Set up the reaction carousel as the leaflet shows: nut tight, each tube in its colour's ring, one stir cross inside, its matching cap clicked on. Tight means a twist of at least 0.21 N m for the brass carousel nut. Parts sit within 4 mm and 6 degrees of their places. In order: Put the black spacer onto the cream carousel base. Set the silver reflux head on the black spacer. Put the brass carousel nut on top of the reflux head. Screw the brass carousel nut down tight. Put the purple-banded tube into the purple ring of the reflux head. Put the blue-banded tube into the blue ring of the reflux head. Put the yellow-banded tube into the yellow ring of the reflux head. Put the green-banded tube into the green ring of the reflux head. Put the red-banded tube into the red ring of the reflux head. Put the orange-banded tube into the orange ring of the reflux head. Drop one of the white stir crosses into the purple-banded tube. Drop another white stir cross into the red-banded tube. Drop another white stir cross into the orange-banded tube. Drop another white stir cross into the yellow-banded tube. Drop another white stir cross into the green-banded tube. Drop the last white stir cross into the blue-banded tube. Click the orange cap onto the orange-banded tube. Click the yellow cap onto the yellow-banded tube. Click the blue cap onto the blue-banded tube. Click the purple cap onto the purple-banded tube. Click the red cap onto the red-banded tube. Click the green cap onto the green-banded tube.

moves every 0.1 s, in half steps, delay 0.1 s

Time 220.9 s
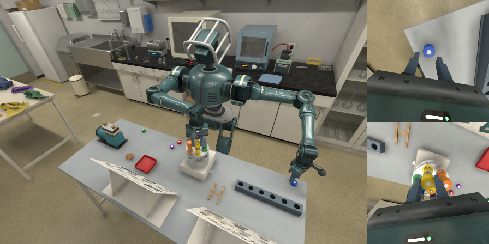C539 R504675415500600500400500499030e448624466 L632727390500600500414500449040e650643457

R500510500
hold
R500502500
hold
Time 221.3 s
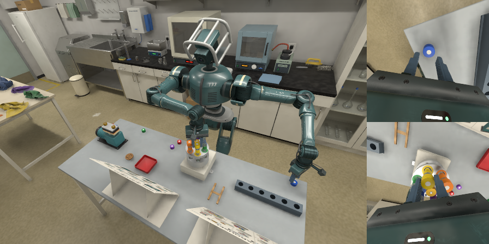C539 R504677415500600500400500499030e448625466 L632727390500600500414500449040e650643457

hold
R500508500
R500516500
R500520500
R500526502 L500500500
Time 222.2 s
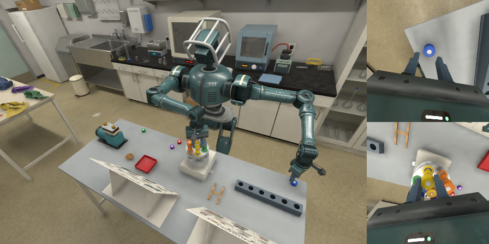C539 R504678415501600499400501499030e447626466 L632727390500600500414499449040e650643457

R498494500
R498486500
R500486500
hold
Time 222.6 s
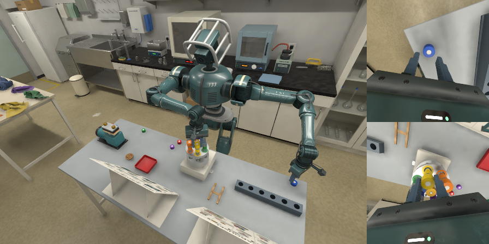C539 R504677415500600500400500499030e448625466 L632727390500600500414500449040e650643457

R500498500
hold
R500500500 L500502500
R500506500 L504516492
R500510500 L506530486
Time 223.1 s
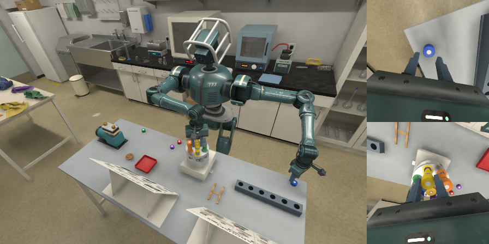C539 R504677415500600500400500499030e448625466 L632728389500600500414499449040e650643456

R500510500 L504534490e491486468
R500506500 L502532496500500498500e491484472
R500504500 L500520500
L498506500500500500500
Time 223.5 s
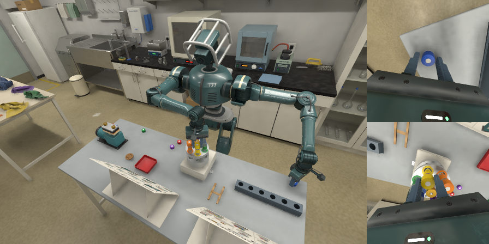C539 R504678415500600500400500499030e448626466 L633735388500600500414501450040e648641451

L500500500
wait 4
R500502502
hold
R500502500
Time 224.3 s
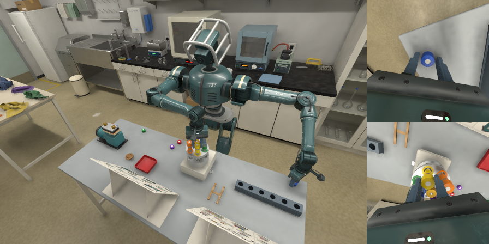C539 R504678415500600500400500499030e448626466 L633735388500600500414500449040e648640450

hold
hold
R500502500500500500511 L500500500500500500460
hold
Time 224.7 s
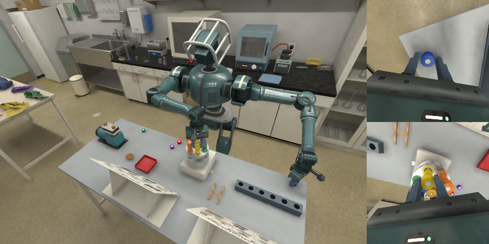C539 R504678415500600500400500499030e448626466 L633735388500600500414500449040e648640450

hold
hold
hold
hold
R500488500 L498488502500502500500
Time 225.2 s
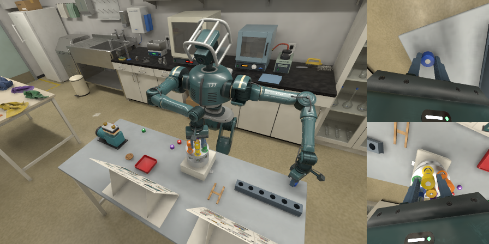C539 R504679415500600500400500499041e448627466 L633735388500600500414500449030e648640450

R500466500 L492464504500508500500
R492450512500502500500 L472446509500516500500
R475448533500504500500e467464521 L445440519500524500500
R456464555500506500500 L425440526500530500500
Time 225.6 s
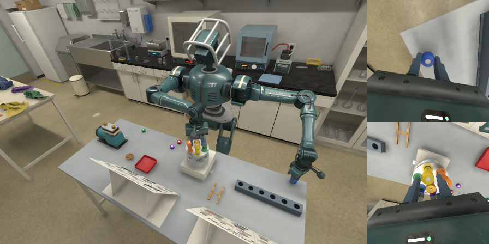C539 R503672416500600500400500500041e447623466 L630728389500600500411500455030e649640454

R442490572500508500500 L415446530500532500500e504500512
R436512582502508500500 L411452532502532500500e500502500
R436526584502506500500 L411452532502532502500e498506496
R436532584502506500500 L411454532502532502500
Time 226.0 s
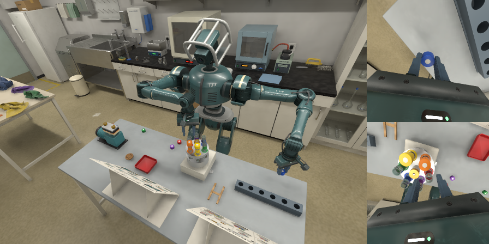C539 R492669431500600499400500505041e431620476 L612716395501600500403501477030e650640457

R436534584502508500500 L411454532502532502500
R436536582502508498500 L409454532500532500500
R438542580502508498500 L409454532500532500500
R440552576502508500500 L411454532502532500500
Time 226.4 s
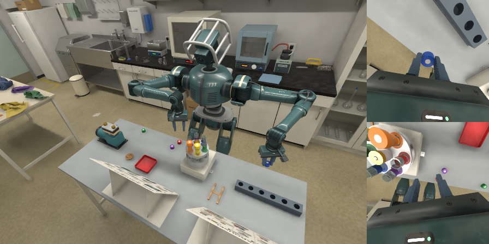C539 R476677451501600499401501511041e412626496 L590704403501600499400501505030e647639449

R446562573502506500500 L411452532502532502500
R452572563500506500500 L411452532500532502500
R459584553500508500500e472538567 L411454532500532500500
R469594541502508500500 L411454532502532500500e444480424
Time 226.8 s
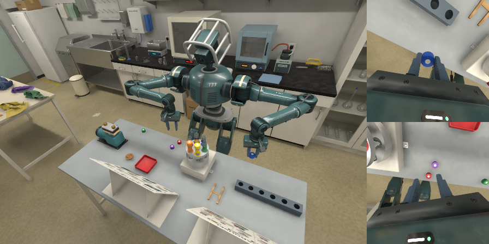C539 R464692466501600499401501516041e403635513 L571694411500600500404500529030e640637436

R477600529502506500500 L411454532502532500500e436468424
R485602520500506502500 L411454532500532502500e426464428
R492604512500508502500 L411454532500532502500e424462434
R498592504500506500500 L411454532500532502500
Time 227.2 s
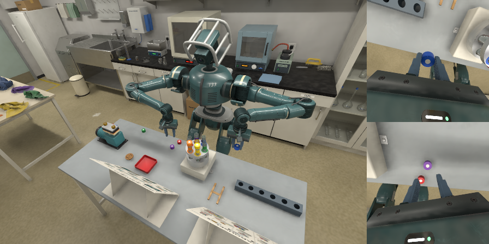C539 R460714472500600500402500522041e402645517 L551683418500600500415500552030e624629420

R500570502500504500500 L411454530500532500500
R500542502 L409454532502532500500
R500518500 L409454532502532502500
L411458532500530502500e401462473
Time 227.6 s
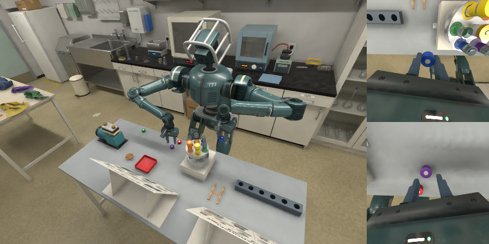C539 R460727472500600501403500525041e403650516 L534674425501600500428500569030e608623411

L413464530500530500500e404462481
L427482526500526500500
L452506517500520502500
L476516509500512502500
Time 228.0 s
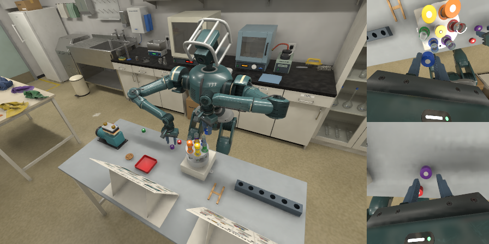C539 R460728472500600500403500525041e403651516 L516667431501600500445500583030e586616406

L492510504
L498502500
hold
hold
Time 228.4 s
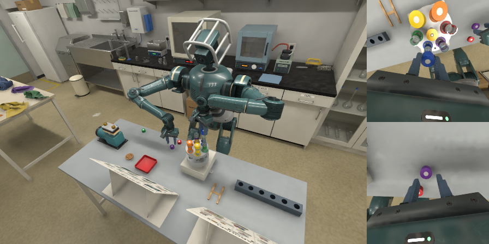C539 R460727472500600500403500525041e403651516 L512669433500600500449500586030e583617406

hold
L500514500
L500526500
L500526500
L500518500
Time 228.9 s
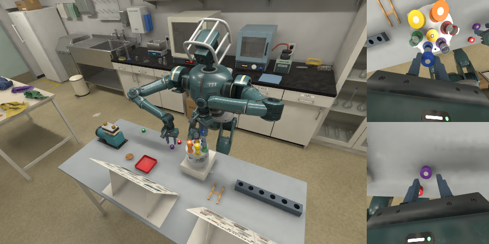C539 R460727472500600500403500525041e403651516 L512672433500600500449500586030e583618405

L500514500
L500510500
L500510500
L500510500
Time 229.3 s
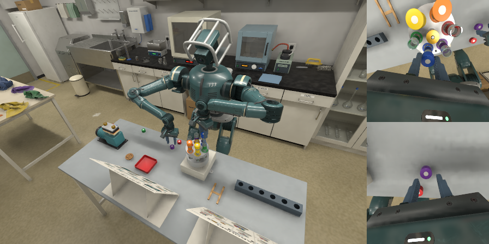C539 R460727472500600500403500525041e403651516 L512675433500600500449500586030e582620405

hold
L502502502
hold
L500500500
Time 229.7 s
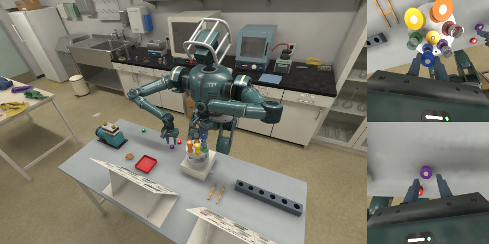C539 R460727472500600500403500525041e403651516 L512677433500600500449500586030e583621405

L500502498
L500508500
L500514500
L500520500
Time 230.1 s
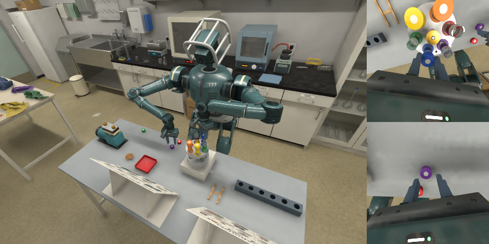C539 R460727472500600500403500525041e403651516 L512677433500600500449500586030e582621405

L500526500
L500526500
hold
R498500498 L502516500
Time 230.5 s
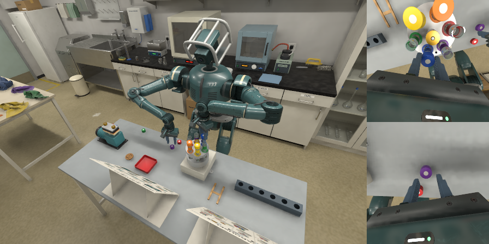C539 R460727472500600500403500525041e403650516 L512678433499600500449500586030e582622404

L502504500e500494502
L500494500
L500486500
L500484500
